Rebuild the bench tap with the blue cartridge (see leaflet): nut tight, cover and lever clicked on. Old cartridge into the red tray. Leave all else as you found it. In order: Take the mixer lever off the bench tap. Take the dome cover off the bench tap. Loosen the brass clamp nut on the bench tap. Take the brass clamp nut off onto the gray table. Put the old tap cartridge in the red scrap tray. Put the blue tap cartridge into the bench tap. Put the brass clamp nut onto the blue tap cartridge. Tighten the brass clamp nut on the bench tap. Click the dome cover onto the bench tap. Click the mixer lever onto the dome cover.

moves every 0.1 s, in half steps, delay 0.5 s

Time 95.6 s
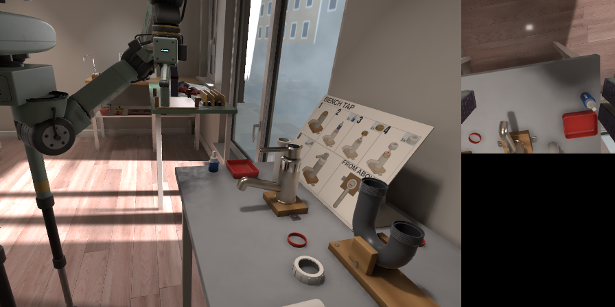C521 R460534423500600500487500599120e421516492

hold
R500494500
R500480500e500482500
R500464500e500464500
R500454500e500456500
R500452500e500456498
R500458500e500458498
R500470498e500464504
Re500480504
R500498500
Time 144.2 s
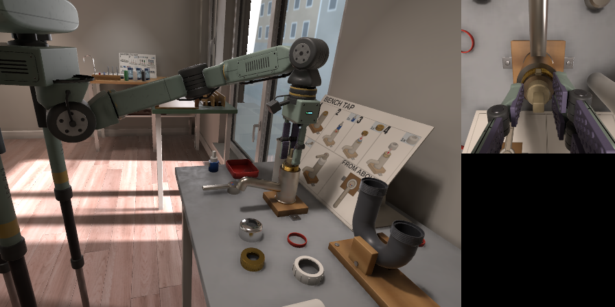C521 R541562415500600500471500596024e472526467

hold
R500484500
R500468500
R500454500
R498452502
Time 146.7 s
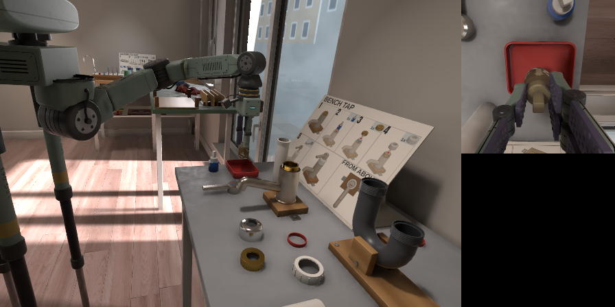C521 R513572464500600500471500596023e434527506

R498552500
R500548500
R500536500
R500524500
hold
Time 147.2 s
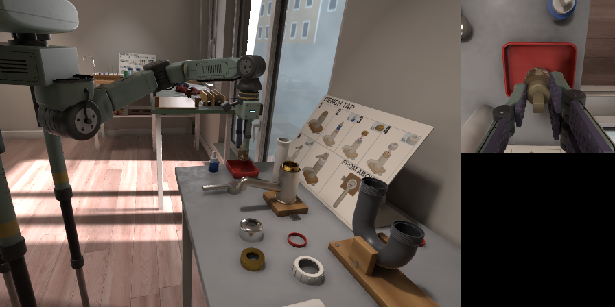C521 R513577464500600500471500596023e434529506

hold
R500502500500500500519
hold
hold
hold
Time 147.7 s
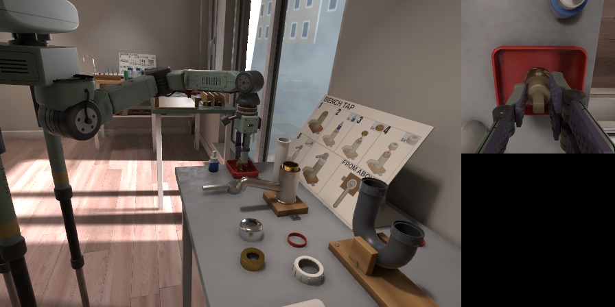C521 R513585465500600500471500596023e434533507

hold
hold
R500496500
R500480500
R500462500500498500500
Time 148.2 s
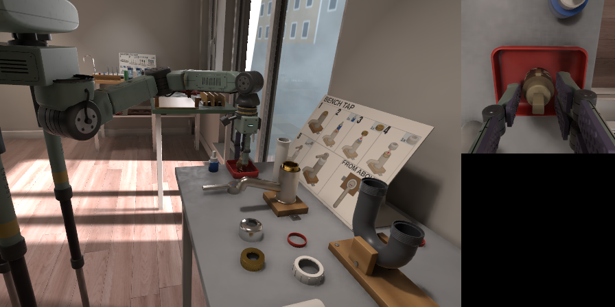C521 R513586465500600500471500596042e434534507

R498450498500484500500
R496448498500464500500
R484456500500432500500
R472470501500402500500
R464482500500392500500
R460488499498390500500
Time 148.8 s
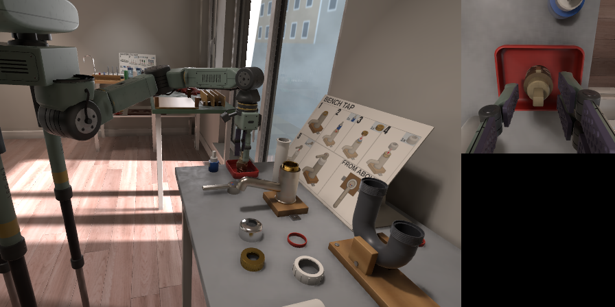C521 R513580465500600500469500595042e434530507

R455492497498386500500e456470505
R456496499498386500500e461486509
R458500499498390502500e465498512
R458502499498388502500e467502512
R458508499500390502500e467506512
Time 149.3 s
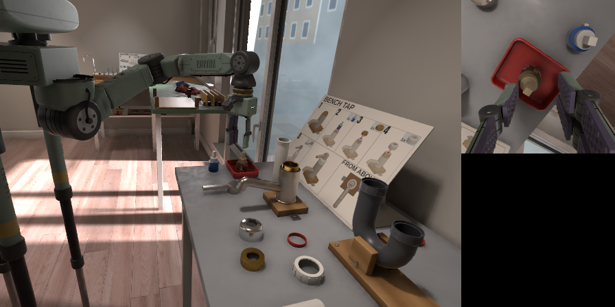C521 R507571464501600500411500546042e426520507

R462514499500392500500e469510512
R474518499500410500500e476500505
R486520500500430502500
R496512500498462502500
hold
